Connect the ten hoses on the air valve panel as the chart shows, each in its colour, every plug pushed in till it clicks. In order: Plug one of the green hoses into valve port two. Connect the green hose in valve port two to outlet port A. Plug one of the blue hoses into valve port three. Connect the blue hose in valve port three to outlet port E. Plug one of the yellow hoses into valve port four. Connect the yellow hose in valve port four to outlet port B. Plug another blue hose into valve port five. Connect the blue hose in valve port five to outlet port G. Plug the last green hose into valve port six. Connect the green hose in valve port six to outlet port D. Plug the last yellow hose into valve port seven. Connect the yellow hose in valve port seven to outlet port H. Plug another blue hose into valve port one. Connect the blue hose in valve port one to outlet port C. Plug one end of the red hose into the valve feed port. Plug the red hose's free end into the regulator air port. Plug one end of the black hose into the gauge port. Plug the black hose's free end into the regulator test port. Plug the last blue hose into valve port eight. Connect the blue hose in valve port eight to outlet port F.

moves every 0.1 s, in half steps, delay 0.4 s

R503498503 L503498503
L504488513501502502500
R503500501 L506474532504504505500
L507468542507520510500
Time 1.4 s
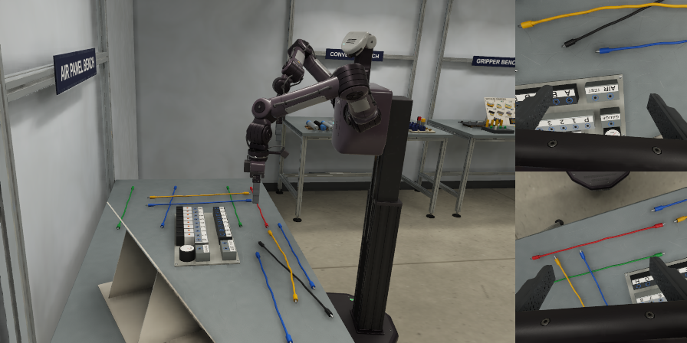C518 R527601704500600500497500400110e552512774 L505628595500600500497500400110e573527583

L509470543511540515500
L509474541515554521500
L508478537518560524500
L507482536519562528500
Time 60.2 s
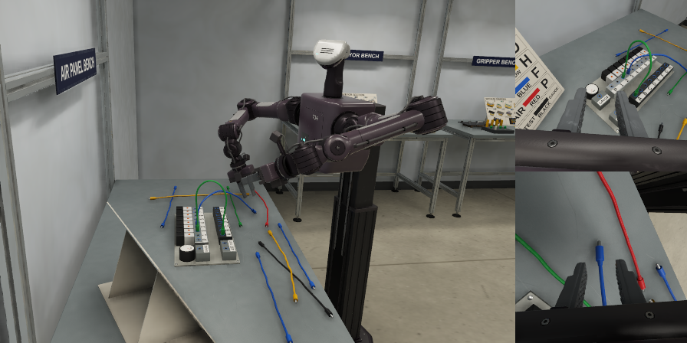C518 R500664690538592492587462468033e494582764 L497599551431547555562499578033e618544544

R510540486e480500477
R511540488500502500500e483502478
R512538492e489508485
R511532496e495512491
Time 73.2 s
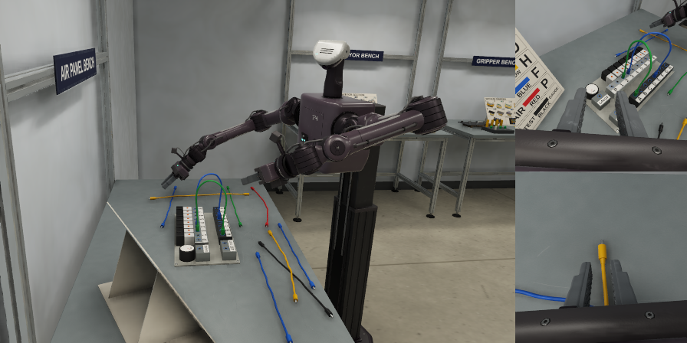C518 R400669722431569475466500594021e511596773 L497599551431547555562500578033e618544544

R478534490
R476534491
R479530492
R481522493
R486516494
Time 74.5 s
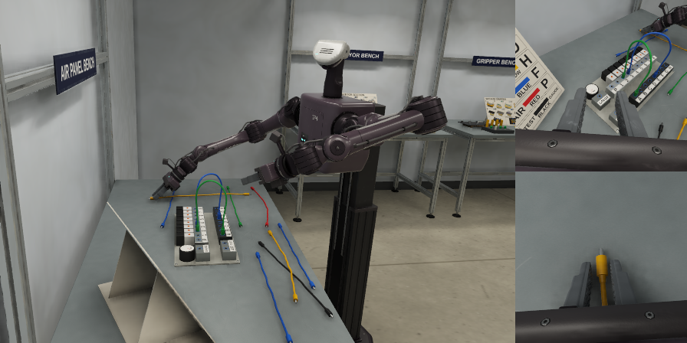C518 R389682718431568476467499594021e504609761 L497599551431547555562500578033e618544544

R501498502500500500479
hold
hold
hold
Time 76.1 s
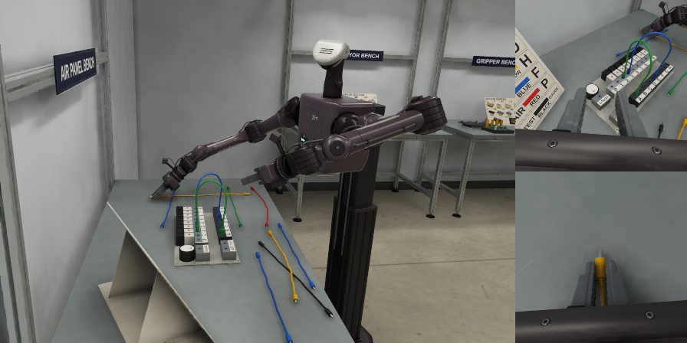C518 R392677716430568476468500595011e505607764 L497599551431547555562499578033e618544544

R578470440468502477500
R579472437466502473500
R578470436465502469500
R578470434464502465500
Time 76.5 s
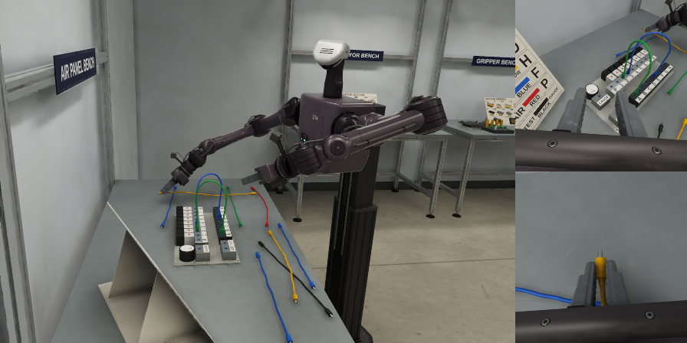C518 R406670707435569469470513594011e511601771 L497599551431547555562500578033e618544544

R577468432467500462500
R577466430468500460500
R575464430472500456500
R572462429477500453500
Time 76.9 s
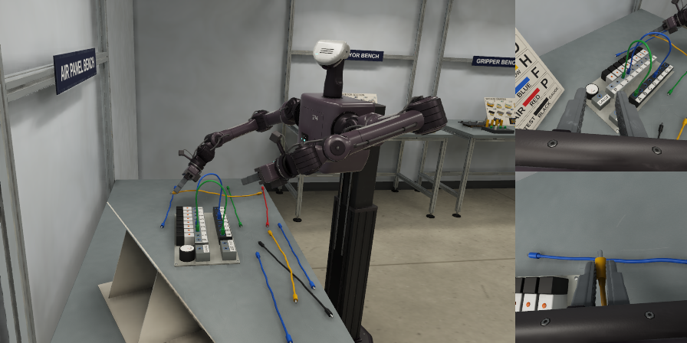C518 R423664693450572452478543587011e513596775 L497599551431547555562499578033e618544544

R568458430483502451500
R568456428488502447500
R565456427493502445500
R557456428498502446500e438526429
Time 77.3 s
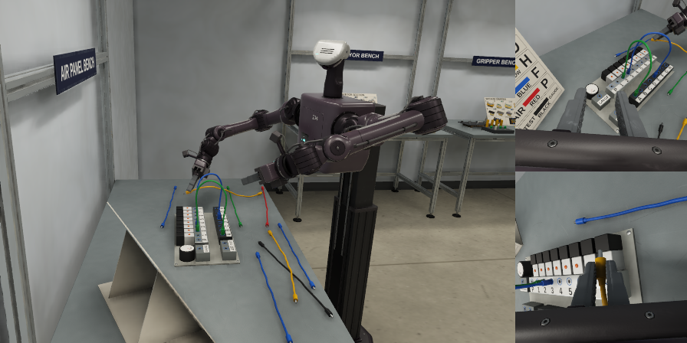C518 R439656677473573437497565576011e511598773 L497599551431547555562500578033e618544544

R538464427502502447500e429506422
R518476431506506452500e429490420
R502490445507518462500e448484443
R493502458506530471500e469484468
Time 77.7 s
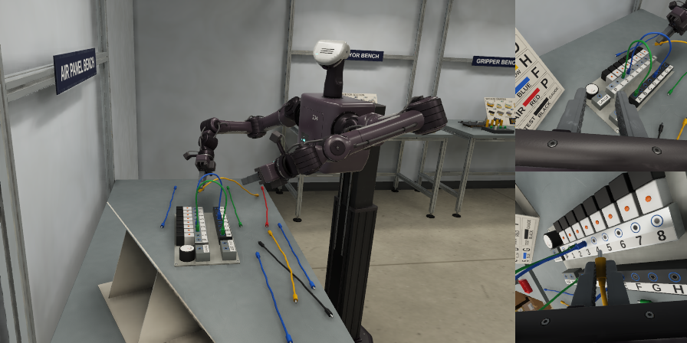C518 R453647661502574433525565572011e501604762 L497599551431547555562499578033e618544544

R491512465504538474500e483492480
R490518468506540473500
R491526471506542471500
R492530473506542471500
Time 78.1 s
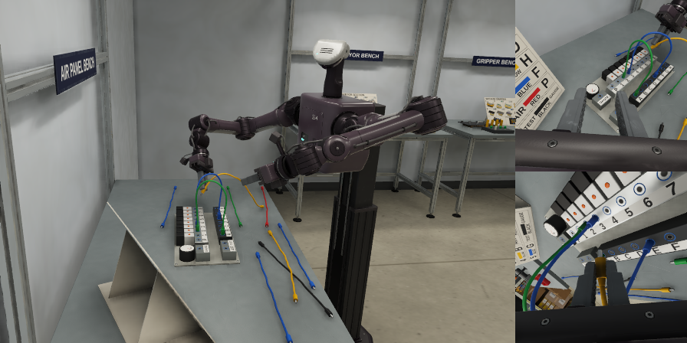C518 R454645648516574435553549569011e490602750 L496599551431547555562499578033e618544544

R492534480504540472500
R493538483504540472500
R496540489504540472500
R498538492502538474500
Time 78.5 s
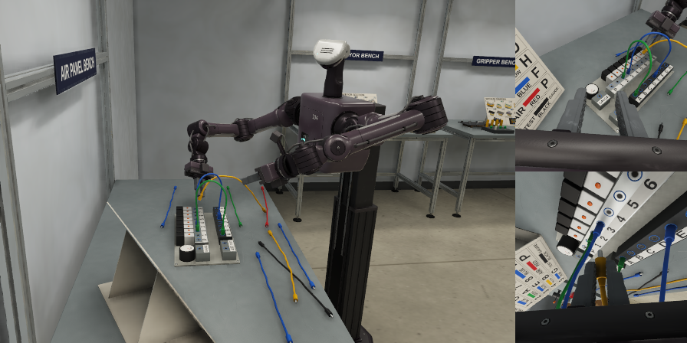C518 R451651641512574434581531550011e489605745 L497599551431547555562499578033e618544544

R501536496502530479500e513530488
R502532499501524483500
R501522502503518489500
R501512502502510493500
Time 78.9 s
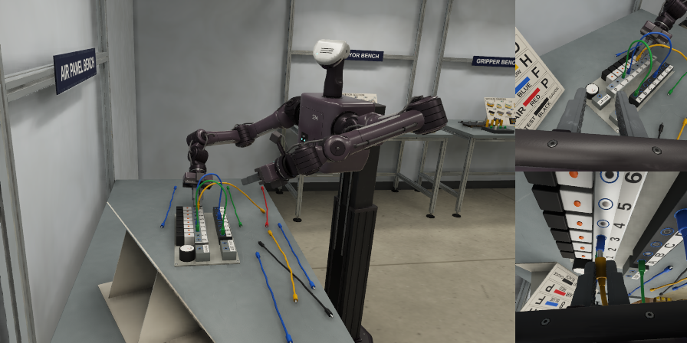C518 R450660638508574433597511523011e491610742 L497599551431547555562499578033e618544544

R501506502499504496500
hold
hold
hold
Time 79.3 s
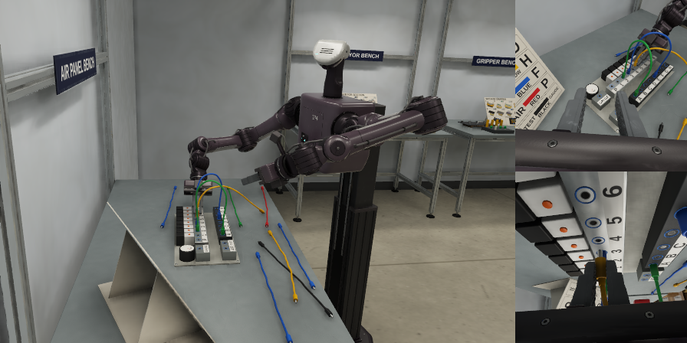C518 R450665637506574433600501509011e493614741 L497599551431547555562499578033e618544544

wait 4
R501502502
R501504502
R500506500499500498500
R501508502
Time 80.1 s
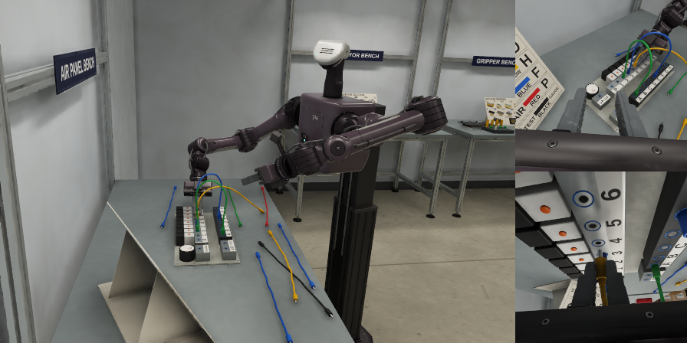C518 R450665637506574433600500509011e493614741 L497599551431547555562499578033e618544544

R501508502
R501508504
R503508503
R503508503
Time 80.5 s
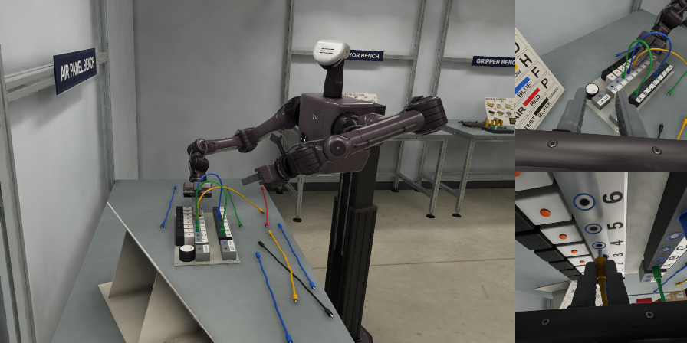C518 R449667637506574433600500509011e493615740 L497599551431547555562499578033e618544544

R503508501
R503512501
R503514501
R503514501
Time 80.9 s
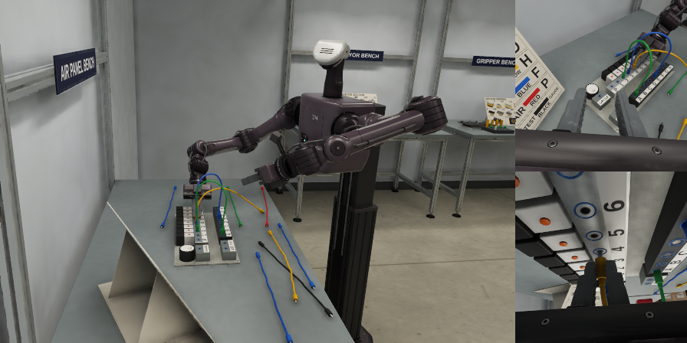C518 R449669637506573432600500509011e494615740 L497599551431547555562499578033e618544544

R503516501
R503520501
R503522501
R503520501
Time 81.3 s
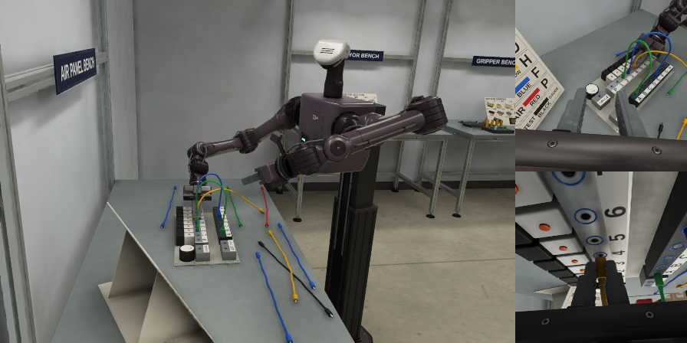C518 R449670637506573432600500509011e494616740 L497599551431547555562500578033e618544544

R503524501
R503522501
R503518501
R503514501
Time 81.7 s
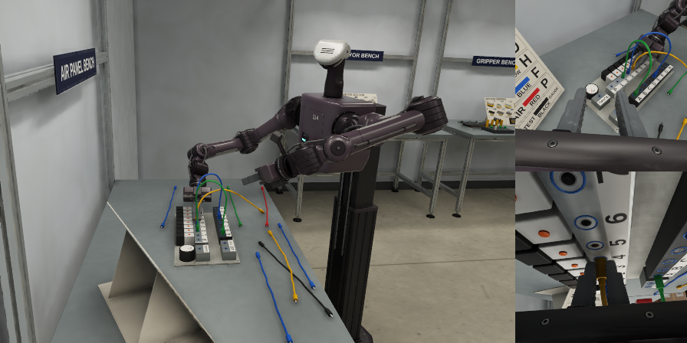C518 R449671637506572431600500509011e494616740 L497599551431547555562500578033e618544544

R503508501
R503506501
hold
hold
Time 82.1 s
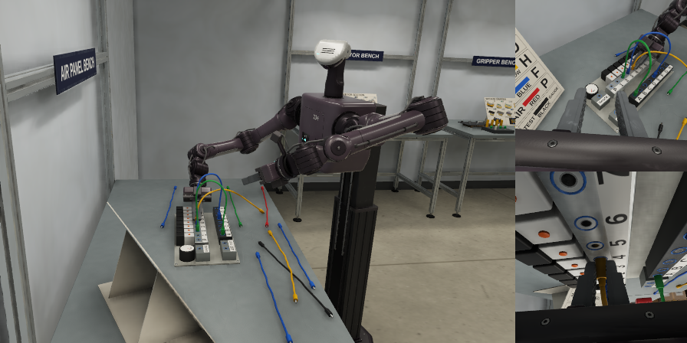C518 R449671637506572431600500509011e494616740 L497599551431547555562500578033e617544544

R503500501
R503496501502502499514
R503494501500500500513
hold
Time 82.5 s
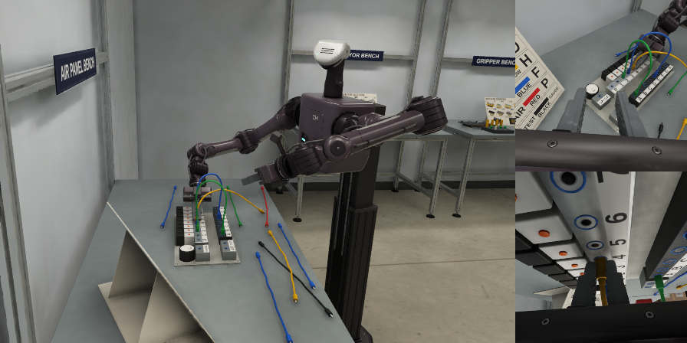C518 R449671637506573432600500509011e494616740 L497599551431547555562500578033e618544544

hold
hold
hold
R499498504
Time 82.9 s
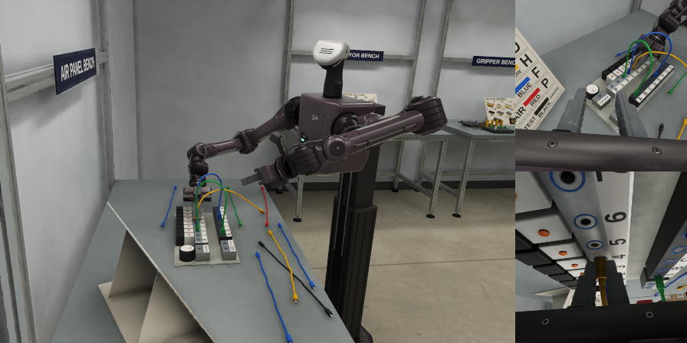C518 R449671637506573432600500509011e494616740 L497599551431547555562499578033e618544544

R499488511
R500476521
R499460536
R500450548
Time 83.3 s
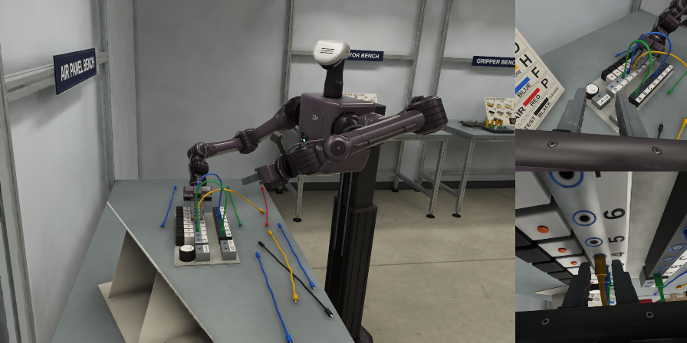C518 R450670637506573432600500509024e494616740 L497599551431547555562499578033e618544544

R511454555
R528468562501500497500
R547482575503502491500
R561494588509506481500
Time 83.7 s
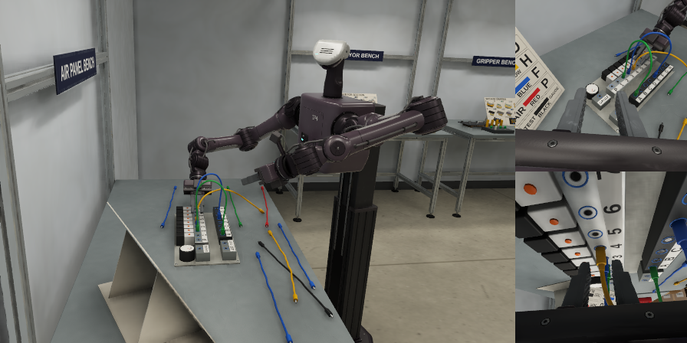C518 R449662644506573432600500509024e495612746 L497599551431547555562499578033e618544544

R569500592513512469500
R574504588517520461509
R578506582524528457500e528450550
R583506579530532457500e523440545
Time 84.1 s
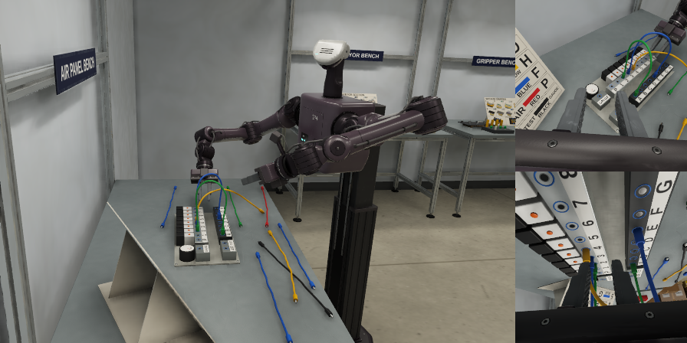C518 R458658660510575435600492506024e502607760 L497599551431547555562499578033e618544544

R585506572535536460500
R589506564540538460500
R593504555544538465500e507464515
R597504547545536471500e500472506
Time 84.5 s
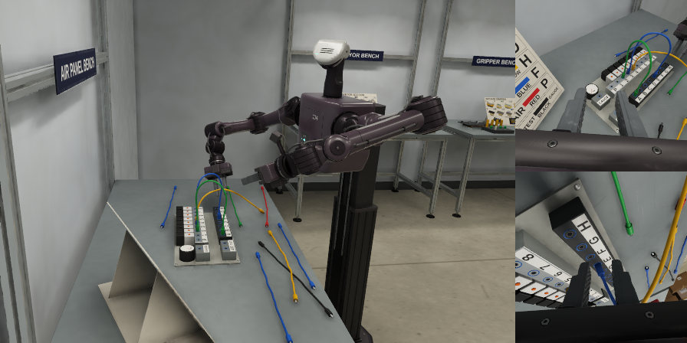C518 R475659678522581445591463482033e508595772 L497599551431547555562499578033e618544544

R590506534541530479500e499488503
R581514523533524485500e494504495
R558520511520514492500e494508495
R535522504e499510496
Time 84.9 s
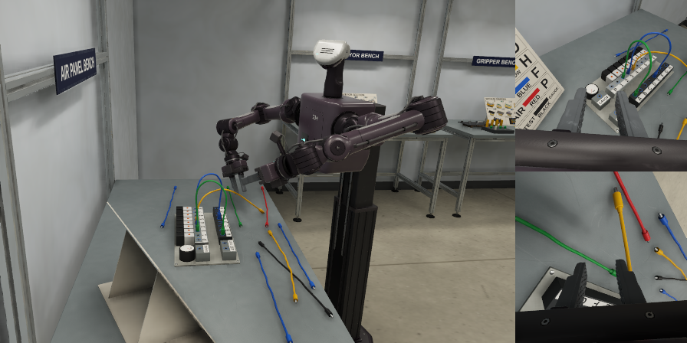C518 R496660691531589466569454444033e511586777 L497599551431547555562499578033e618544544

R515514502
R505504503
hold
hold
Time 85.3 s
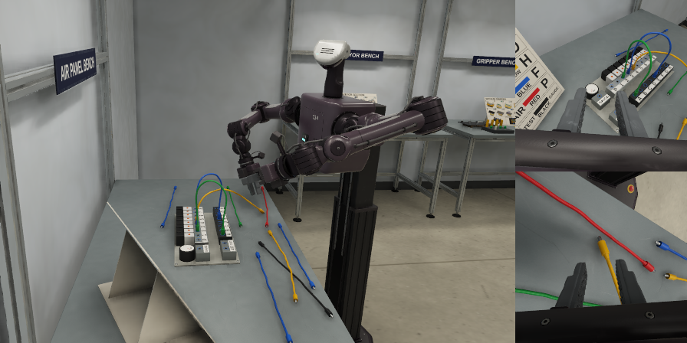C518 R509664694534591477559460429033e511587776 L497599551431547555562499578033e618544544

R501504496498488501496
R501508489497476503500e477526480
R502516487497470505500e471526474
R503524484497468505500e470530470
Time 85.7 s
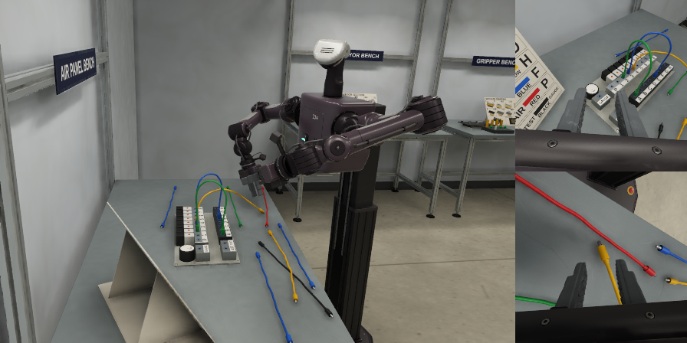C518 R509665694534591477559460430033e512587777 L497599551431547555562499578033e618544544

R510532484497470505500e472526471
R510536486497476505500e478520477
R512534490497486503500e486514483
R513532496499494503500e490506488
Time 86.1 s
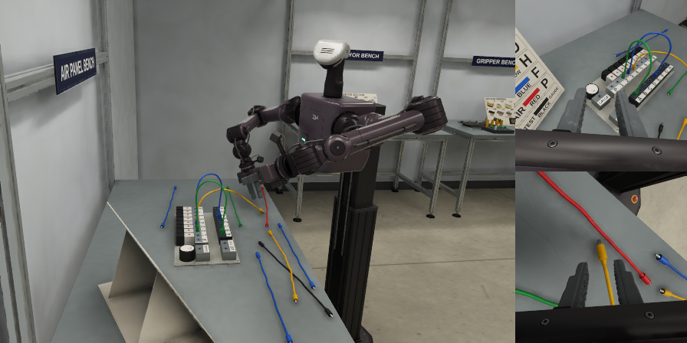C518 R509668691536592482573460445029e506592771 L497599551431547555562500578033e618544544

R511526496
R508520498500500500500
R508516500
R506510500
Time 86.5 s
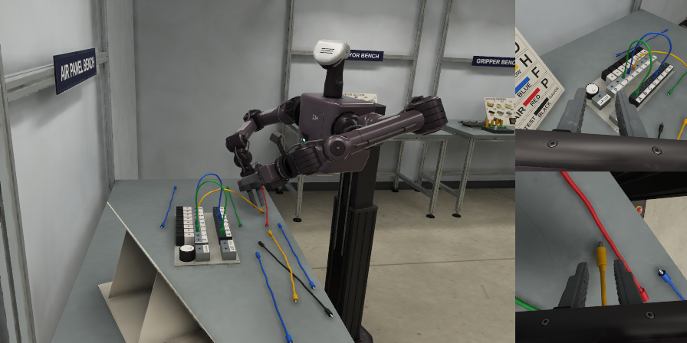C518 R512676688536592485581461455029e503595767 L497599551431547555562499578033e618544544

R504506501
R504504501
hold
R503500501
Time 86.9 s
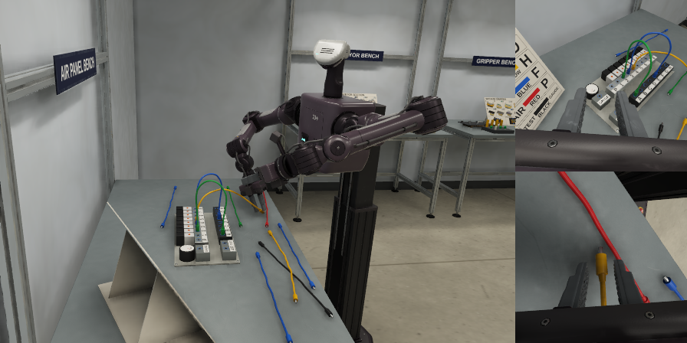C518 R513680687536592486581461455029e502597767 L497599551431547555562499578033e618544544

R501500502500500500471
hold
hold
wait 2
R503500501
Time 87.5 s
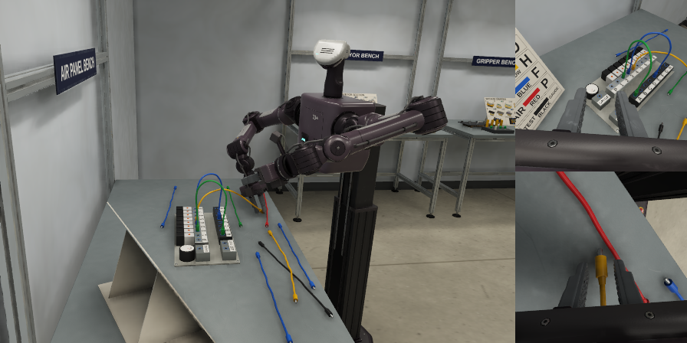C518 R513681687536592486581461455029e502597766 L497599551431547555562499578033e618544544

hold
hold
hold
hold
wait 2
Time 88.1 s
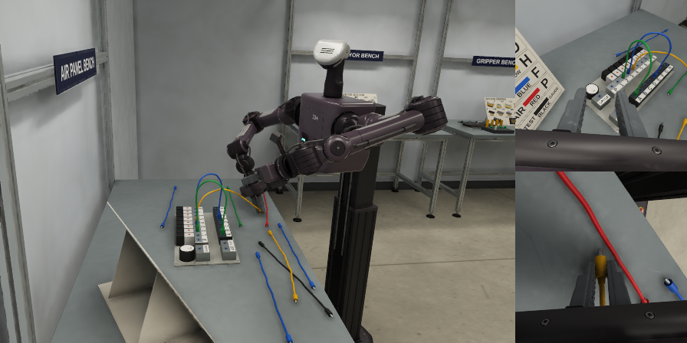C518 R513681687536592486581461455012e502598766 L497599551431547555562499578033e618544544

hold
Re504508501
Re511518501
R500496500
R497484490
R492472475499502503500e479500481
R483472453498506507500e472506471
R473476433496512514500
